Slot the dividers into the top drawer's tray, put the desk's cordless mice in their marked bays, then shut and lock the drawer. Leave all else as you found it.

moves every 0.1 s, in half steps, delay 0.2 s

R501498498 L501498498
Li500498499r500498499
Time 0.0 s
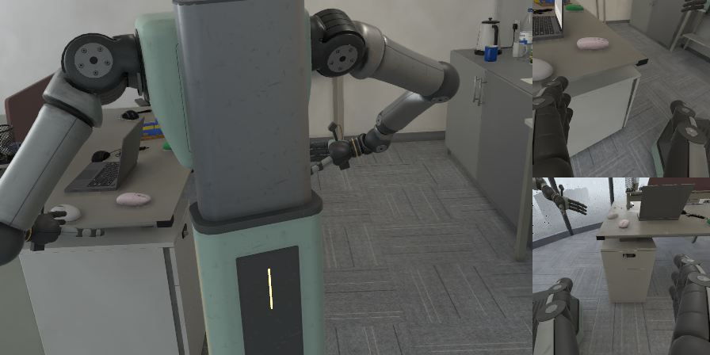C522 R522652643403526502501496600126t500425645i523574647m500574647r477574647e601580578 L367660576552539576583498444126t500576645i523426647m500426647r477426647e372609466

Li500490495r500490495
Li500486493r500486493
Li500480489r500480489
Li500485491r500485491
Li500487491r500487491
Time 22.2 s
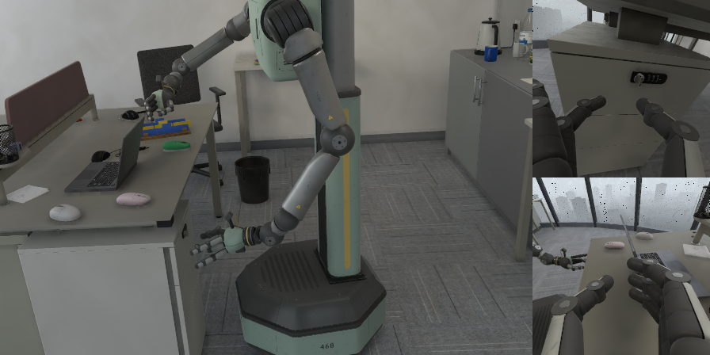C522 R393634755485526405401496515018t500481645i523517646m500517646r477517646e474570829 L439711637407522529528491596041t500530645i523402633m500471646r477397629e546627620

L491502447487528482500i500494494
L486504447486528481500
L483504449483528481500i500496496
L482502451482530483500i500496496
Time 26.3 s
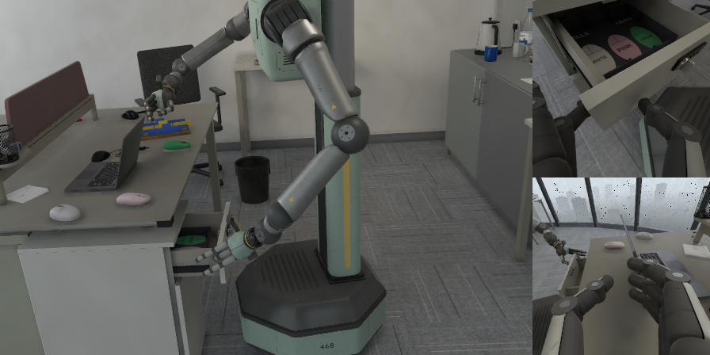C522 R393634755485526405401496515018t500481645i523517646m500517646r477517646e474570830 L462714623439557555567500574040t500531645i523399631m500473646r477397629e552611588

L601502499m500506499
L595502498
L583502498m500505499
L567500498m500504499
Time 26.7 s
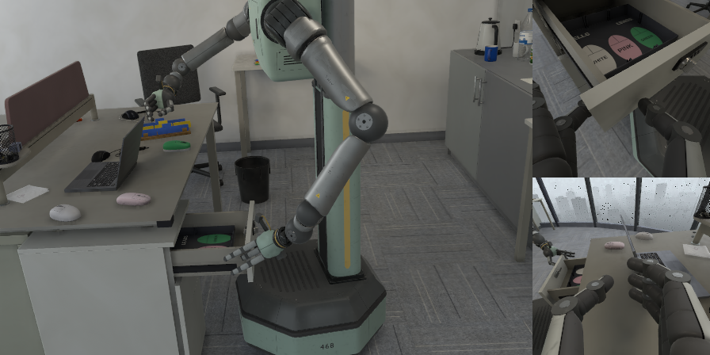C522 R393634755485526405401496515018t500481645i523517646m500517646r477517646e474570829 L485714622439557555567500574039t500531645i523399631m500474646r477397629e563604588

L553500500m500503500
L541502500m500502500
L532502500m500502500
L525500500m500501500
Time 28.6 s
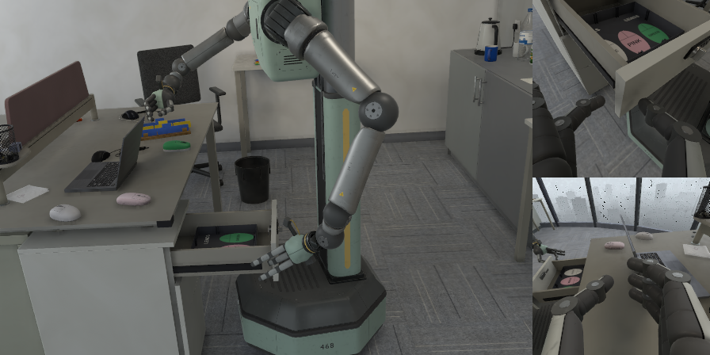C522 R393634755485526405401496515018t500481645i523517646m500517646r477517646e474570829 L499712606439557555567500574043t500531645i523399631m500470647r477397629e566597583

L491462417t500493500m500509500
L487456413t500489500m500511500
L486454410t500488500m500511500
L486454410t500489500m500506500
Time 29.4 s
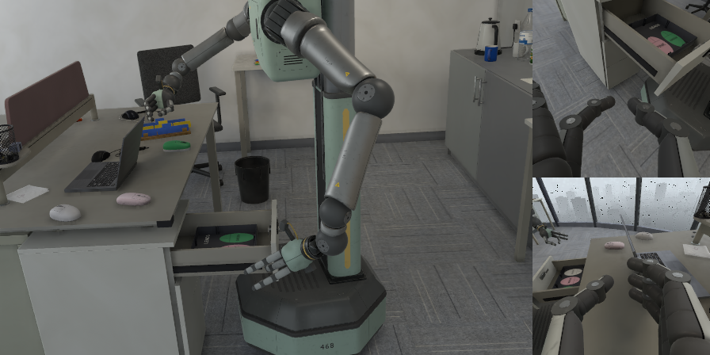C522 R393634754485526405401496515018t500481645i523517646m500517646r477517646e474570829 L494694570439557555567500574014t500517645i523400631m500486647r477397629e558584567

L489466437t500498500m500504499r500501500
L495476456t500493498i500501500m500510496r500503503
L497484473t500500501i500496496m500498501r500499499
L499492486i500497498
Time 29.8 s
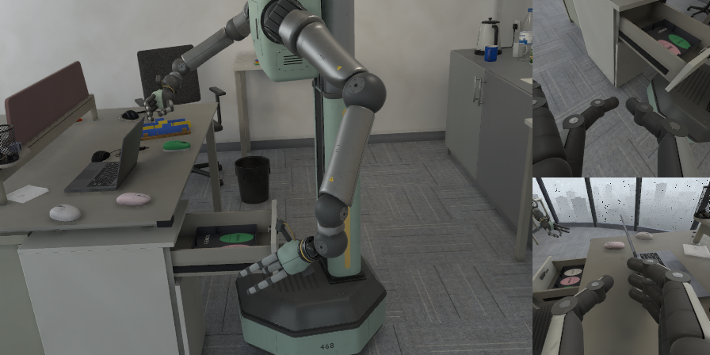C522 R393634754485526405401496515018t500481645i523517646m500517646r477517646e474570829 L492687556439557555567500574004t500514644i523401633m500492645r477399630e552580561

Li500495495
Lr500496496
Lr500496496
hold
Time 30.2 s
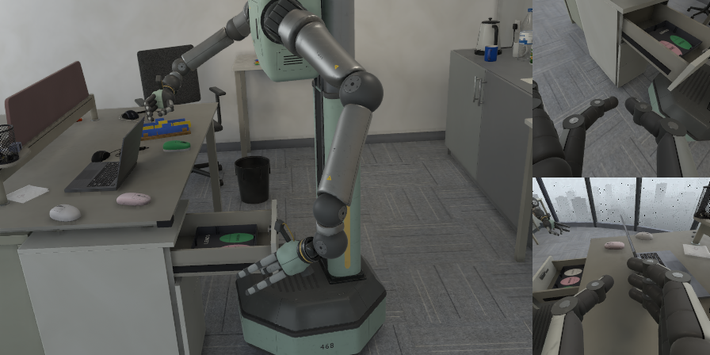C522 R393634754485526405401496515018t500481645i523517646m500517646r477517646e474570829 L492686554439557555567500574009t500515645i523399630m500488647r477401632e551579561

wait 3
Lr500496496
hold
hold
Lr500496496
R499500502500502500500
R491500504503504499500
R482502508506508497500 Lr500496496
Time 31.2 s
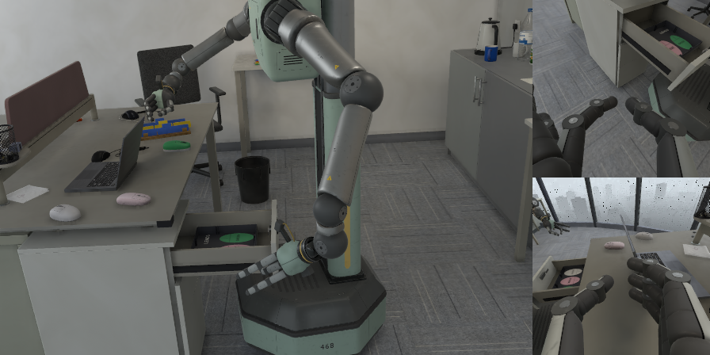C522 R393634754484526405401496515018t500481645i523517646m500517646r477517646e474570829 L492686554439557555567500574009t500515645i523398629m500488647r477402633e551579561

R472504514509512496500e504510497 L502500501
R464506519510516494500e505516496
R459508528513522493500e508514498 L502498501r500494494
R454508538514526492500e508514498
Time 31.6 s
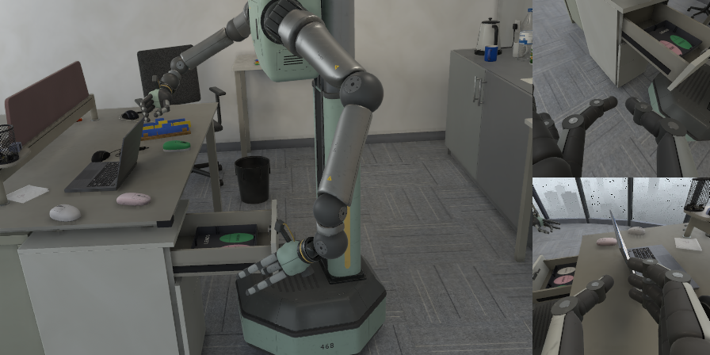C522 R387636757477532408403498523018t500481645i523517646m500517646r477517646e474572829 L492686554439557555567500574009t500515645i523398629m500488647r477402633e551579561

R453510547515528490500e506516497 Lr500496496
R452510558517532489500e511518497 Lr500496496
R455510569518534487500e515516497
R462510582517538486500e517518498 Lr500496496
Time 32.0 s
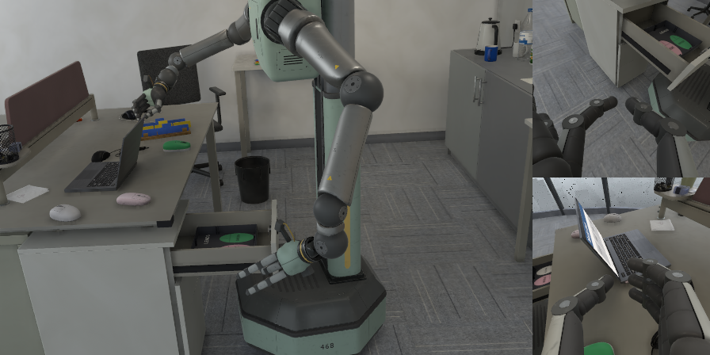C522 R376638767462545419410501543018t500481645i523517646m500517646r477517646e476575828 L492686554439557555567500574009t500515645i523398629m500488647r477402633e551579561

R472510592518540485500e519518499
R483510600517540482500e522518498
R492508605516538484500e520518497
R503510609516538484500e524516497 Lr500496496
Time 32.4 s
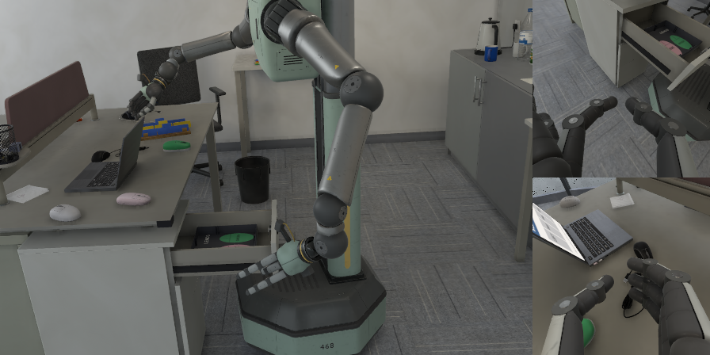C522 R369641788447560440427504568018t500481645i523517646m500517646r477517646e480579828 L492686554439557555567500574009t500515645i523398629m500488647r477402633e551579561

R515508609516538484500e526514498
R524508605513536484500e525512500
R530506599510532485500e523510499
R533506589510528485500e519510499 Lr500496496
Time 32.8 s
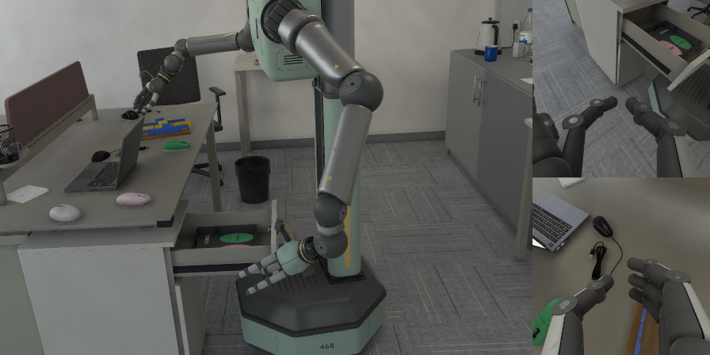C522 R371644812441572463449503586018t500481645i523517646m500517646r477517646e486582828 L492686554439557555567500574009t500515645i523398629m500488647r477402633e551579561

R532502575510524487500e516506500
R529502559508520490500e516504500
R523500545506514494500e513502501
R517500528505508496500e507502499 Lr500496496
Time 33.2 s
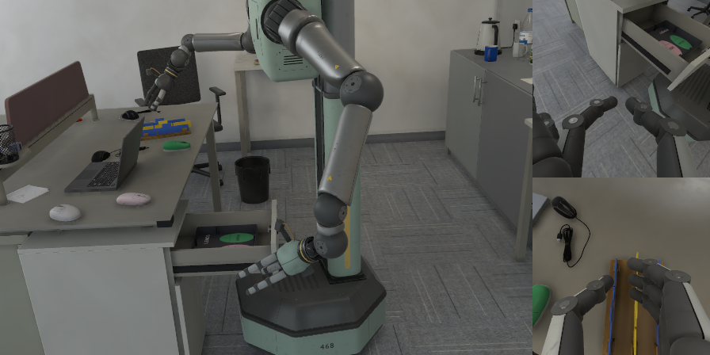C522 R377645829443579478466501594018t500481645i523517646m500517646r477517646e490584828 L492686554439557555567500574009t500515645i523398629m500488647r477402633e551579561

R508498514
R503498504501502498500
hold
R501498498
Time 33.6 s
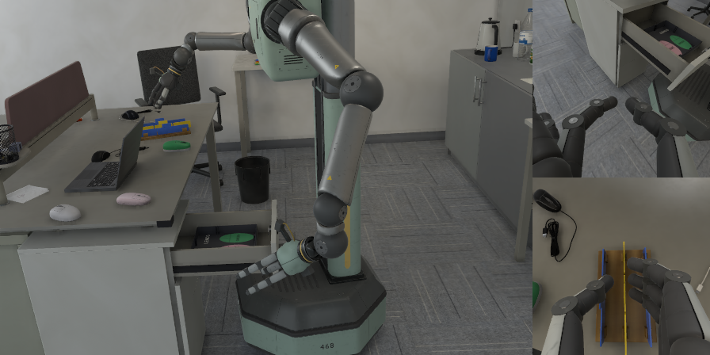C522 R380645833444581482470500595018t500481645i523517646m500517646r477517646e491584828 L492686554439557555567500574009t500515645i523398629m500488647r477403634e551579561

Lr500496496
R517498510499502502500
R541498525499506502500
R541500525
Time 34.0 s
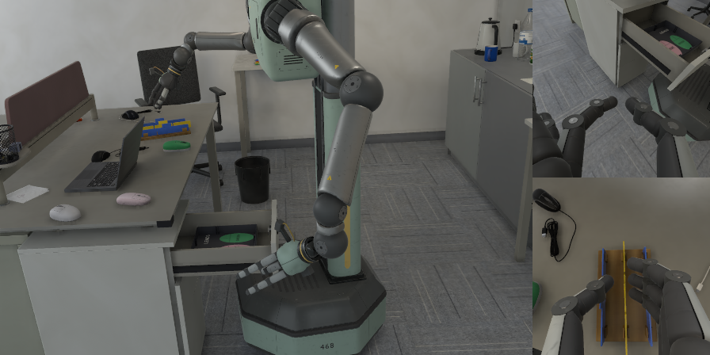C522 R382645835444581483471500596018t500481645i523517646m500517646r477517646e492584828 L492686554439557555567500574009t500515645i523398629m500488647r477403634e551579561

R521500512 Lr500496497
hold
hold
R500498500 Lr500496496
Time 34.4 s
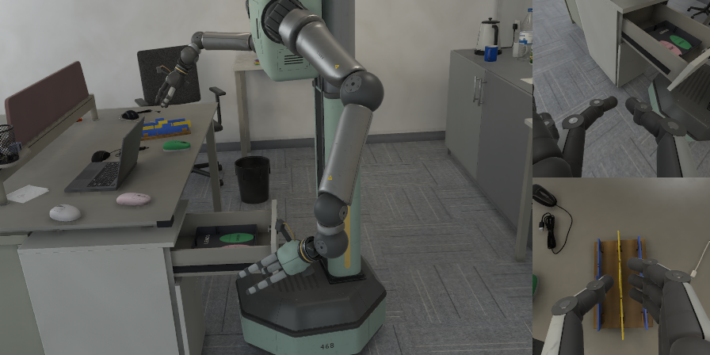C522 R386645837443581484473500596018t500481645i523517646m500517646r477517646e497585827 L492686554439557555567500574009t500515645i523398629m500488647r477402633e551579561

hold
R502500501502502501500t500502500i500498500m500498500r500498500 Lr500496497
R501508498i500499500m500499500r500499500 Lr500498498
R500518496t500507498i500496499m500496499r500496499 Lr500496497
R498534495t500502500i500499500m500499500r500499500
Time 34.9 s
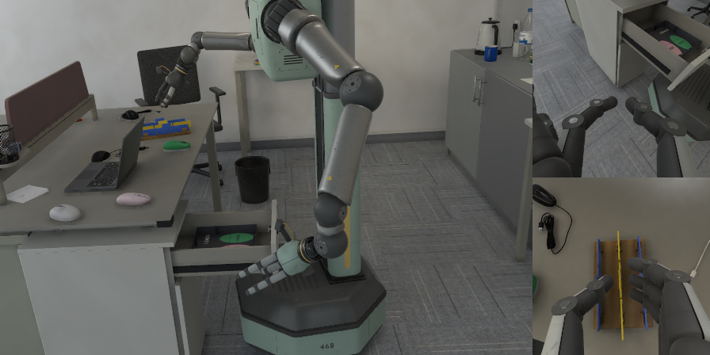C522 R386646837443581485473499596016t500482645i523516646m500516646r477516646e497586827 L492686554439557555567500574009t500515645i523398629m500488647r477399631e551579561

R500548496500502500500t500504498i500497499m500497499r500498499 Lr500499499
R500548496t500499501i500500501m500500501r500500501
R499542497500502500500 Lr500499499
R501534498
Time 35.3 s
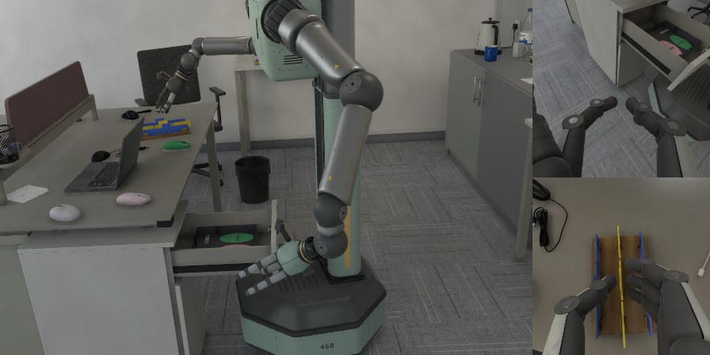C522 R386654836443581485474500597010t500486644i523514646m500514646r477514646e497590825 L492686554439557555567500574009t500515645i523398629m500488647r477399630e551579561

R501528498
R500524500
R502526501
R502524501
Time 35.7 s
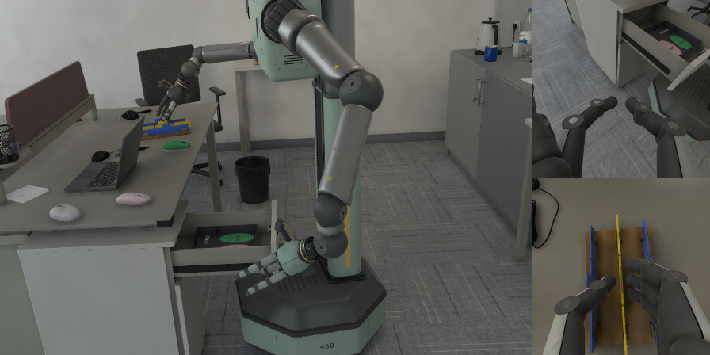C522 R385661836443581485475500597012t500484645i523514647m500514647r477514647e496592823 L492686554439557555567500574009t500515645i523398629m500488647r477399631e551579561

R500518500t500502500i500497500m500497500r500497500
R502512501t500505500i500494500m500494500r500494500
R502506501
Rt500505500i500494499m500494499r500494499
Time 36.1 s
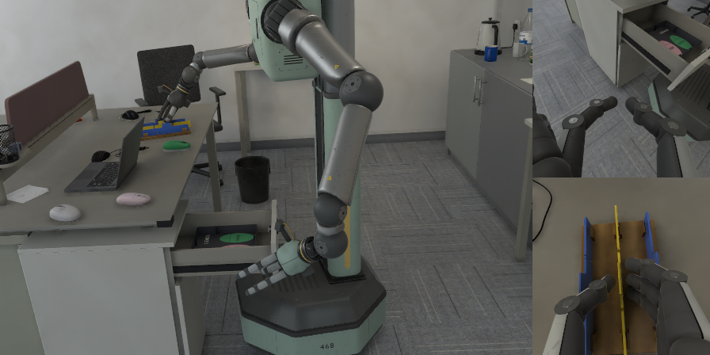C522 R385666836443581485475500597011t500485645i523513647m500513647r477513647e495594822 L492686554439557555567500574009t500515645i523398629m500488647r477399631e551579561

Rt500505500i500494499m500494499r500494499
Rt500505500
Rt500505498i500497499m500497499r500498499
Rt500515492i500493496m500493496r500493496
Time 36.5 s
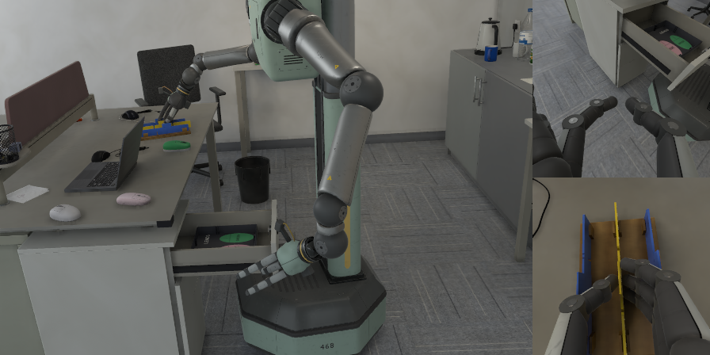C522 R385667836443581485475500597000t500489645i523507647m500507647r477507647e495594822 L492686554439557555567500574009t500515645i523398629m500488647r477399631e551579561

Rt500523486i500489494m500489494r500489494
Rt500523486i500488494m500488494r500488494
Rt500523487i500487494m500487494r500488495
R502496501t500522487
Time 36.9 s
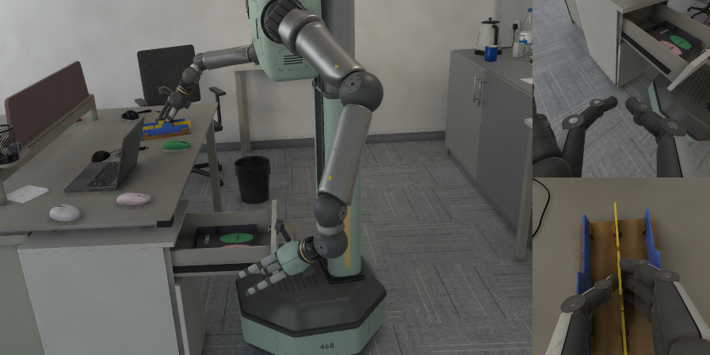C522 R385667836443581486475500597000t500491644i523507646m500506646r477506646e495594822 L492686554439557555567500574009t500515645i523398629m500488647r477399631e551579561

R502490501
R503480499
R501464498
R501450498e507478516
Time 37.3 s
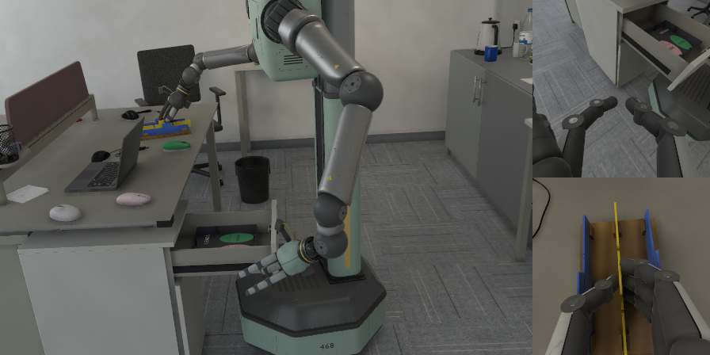C522 R386666836443581486475500597000t500491644i523506646m500506646r477506646e496593823 L492686554439557555567500574009t500515645i523398629m500488647r477399631e551579561

R501440494500498500500
R505440482500496500500
R509450464500494500500
R512464445500490500500
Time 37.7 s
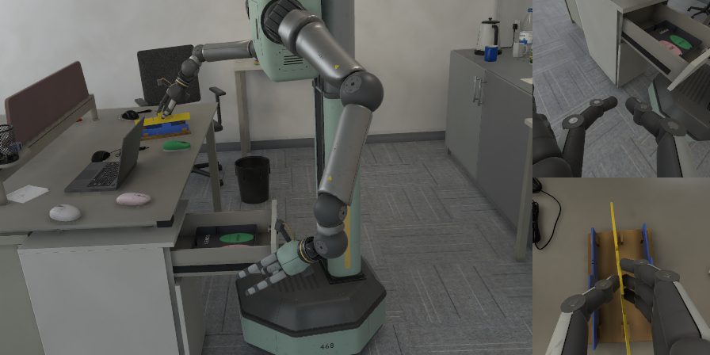C522 R386655835443581485474499597000t500491644i523506646m500506646r477506646e498589826 L492686554439557555567500574009t500515645i523398629m500488647r477399631e551579561

R518480423500486500500
R520492410500484500500
R520496402502482501500e521514491
R521498400502482501500e517512491
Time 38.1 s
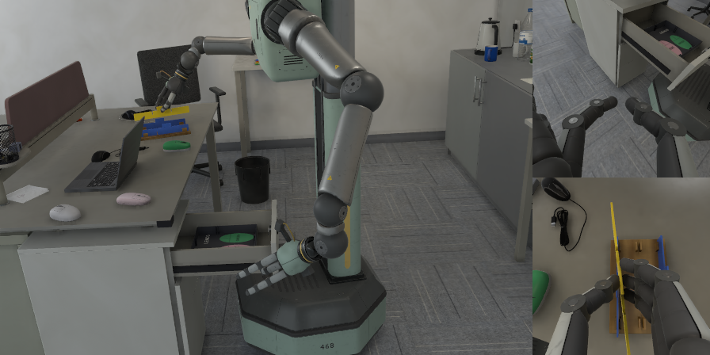C522 R389648818445581480465499594000t500491644i523506646m500506646r477506646e502591825 L492686554439557555567500574009t500515645i523398629m500488647r477399631e551579561

R522500398500482500500e512512491
R521498400499482502500e508514490
R522498398500482500500e502514492
R524498399500482500500e498512492
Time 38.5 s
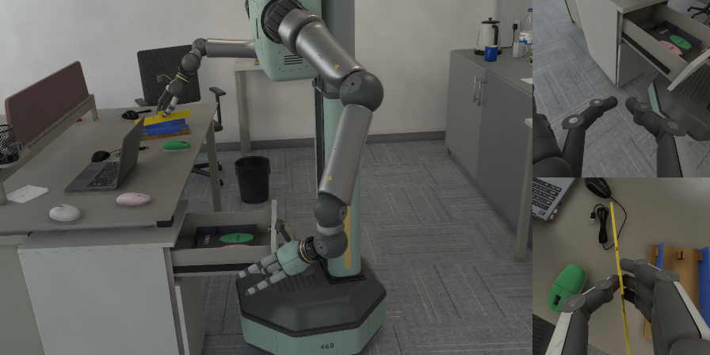C522 R393648799447581475454497589000t500491644i523506646m500506646r477506646e505594823 L492686554439557555567500574009t500515645i523398629m500488647r477399631e551579561

R523498401500482500500e495512493
R526500400500482500500e492512493
R529500402502482501500
R532500401501482503500
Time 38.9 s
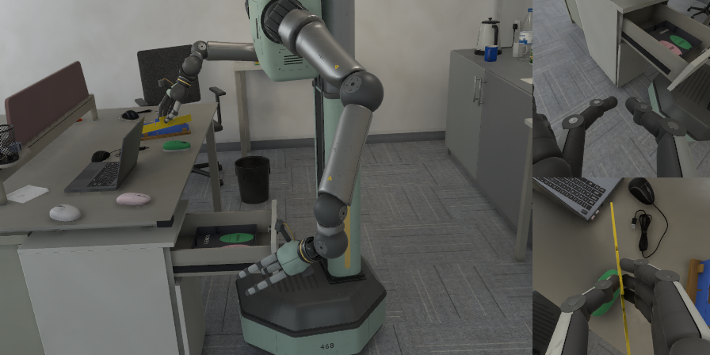C522 R399648773451581468441497581000t500491644i523506646m500506646r477506646e503597821 L492686554439557555567500574009t500515645i523398629m500488647r477399631e551579561

R534504402499482502500
R536508406500482500500
R539512405500482500500
R542516404500482500500t500525486i500482492m500488495r500495497
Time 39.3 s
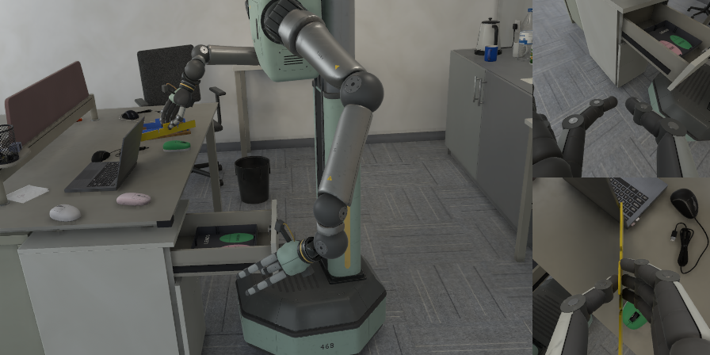C522 R405648754454581463433495574000t500490645i523508647m500506646r477504645e501601818 L492686554439557555567500574009t500515645i523398629m500488647r477399631e551579561

R547520398498478499500i500478492m500487495r500496498
R546518400500476500500t500525486i500474489m500482493
R546520409500480500500i500491497m500479490r500494497
R549520413500482500500t500515492i500500501m500479491r500494497
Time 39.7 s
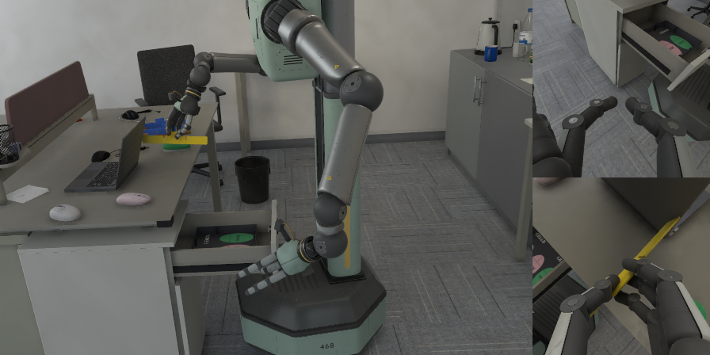C522 R415652733458581458425495565000t500494643i523499643m500512648r477498643e499608811 L492686554439557555567500574009t500515645i523398629m500488647r477399631e551579561

R552518415499482502500i500502502
R556516416499484502500m500478491r500493497
R559516418500484500500t500517491i500499500
R560516417500484500500m500478490
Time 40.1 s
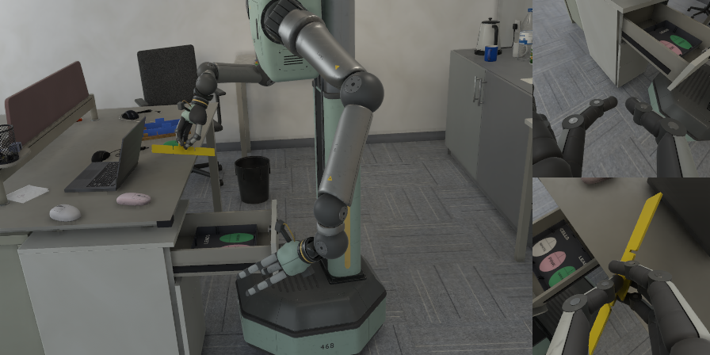C522 R425656714463581453416494554000t500494644i523495642m500511648r477498643e501616801 L492686554439557555567500574009t500515645i523398629m500488647r477399631e551579561

R562518418500486500500t500518489r500492496
R561518419499486502500t500519489i500499499m500477489
R555520421501484503500i500499499
R551526421502484501500
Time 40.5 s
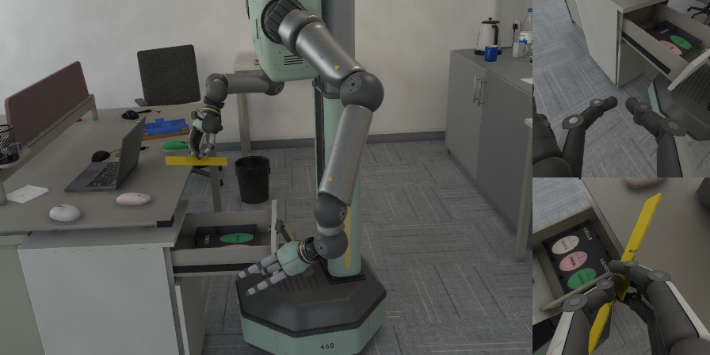C522 R439660695469581450411493545000t500494644i523494641m500511648r477497643e508623790 L492686554439557555567500574009t500515645i523398629m500488647r477399631e551579561

R536534424500484500500
R521544429499484502500
R506554432499482502500
R492564436499482502500
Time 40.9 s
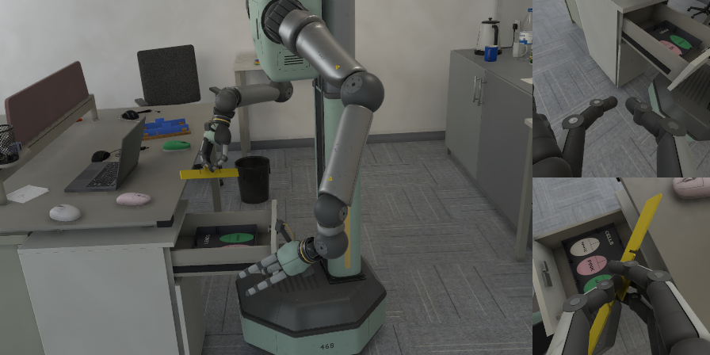C522 R448666677475581447406492533000t500494644i523493641m500511648r477497643e511627780 L492686554439557555567500574009t500515645i523398629m500488647r477399631e551579561

R482572437499482502500
R477576442499482502500
R482576458499486502500e456510464
R488572477499492502500t500518490m500476488r500491495e468504480
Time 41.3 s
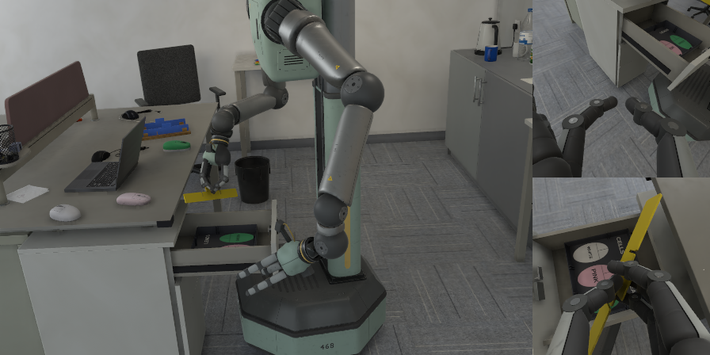C522 R446681663481581444402491520000t500494644i523493641m500511648r477497643e503631769 L492686554439557555567500574009t500515645i523398629m500488647r477399631e551579561

R495558493
R500538500
R501516503500500500500
hold
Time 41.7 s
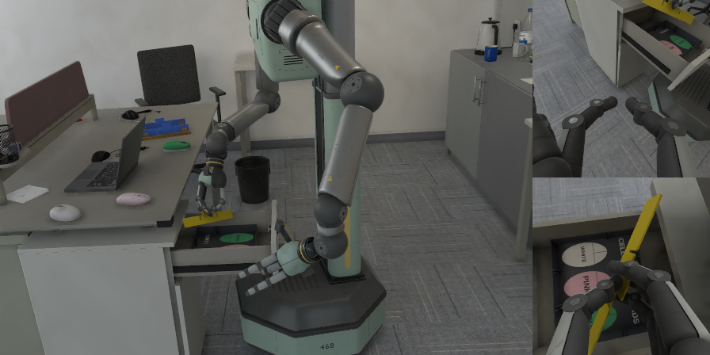C522 R444696658484580443402490514000t500494644i523493641m500511648r477497643e498632766 L492686554439557555567500574009t500515645i523398629m500488647r477399631e551579561

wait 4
R501500503
hold
hold
Rt500517491
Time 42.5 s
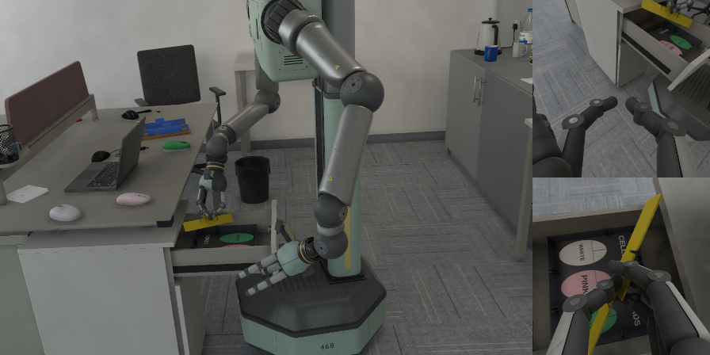C522 R444697658484580443401491514000t500494644i523493641m500511648r477497643e498632766 L492686554439557555567500574009t500515645i523398629m500488647r477399631e551579561

R502498501502498501500
R502498501504496505500
R501496498507492508500
R502496497510488510500
R504496497514484512500
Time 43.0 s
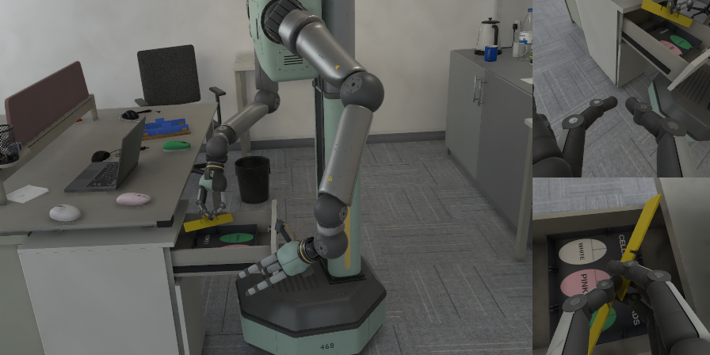C522 R444697658483581444401488512000t500493644i523493641m500510648r477497643e497632766 L492686554439557555567500574009t500515645i523398629m500488647r477399631e551579561

R505496496516482513500
R505496496517482514500
R503494495517482514500
R505496496517482514500m500475487r500490494
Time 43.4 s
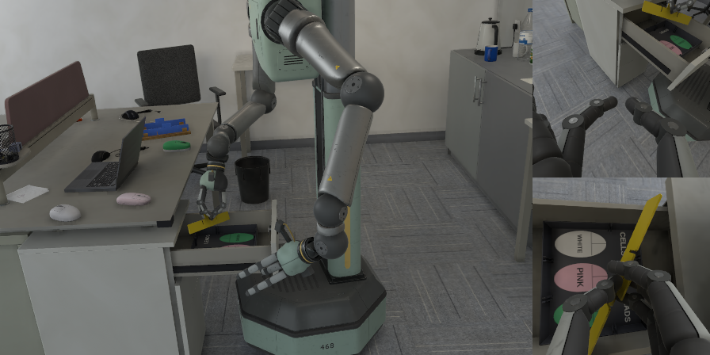C522 R445697657482585451402478498000t500493644i523493641m500510648r477497643e492631765 L492686554439557555567500574009t500515645i523398629m500488647r477399631e551579561

R505496496516482513500
R505496496516480513500
R505496496517480514500
R505496496516482516500
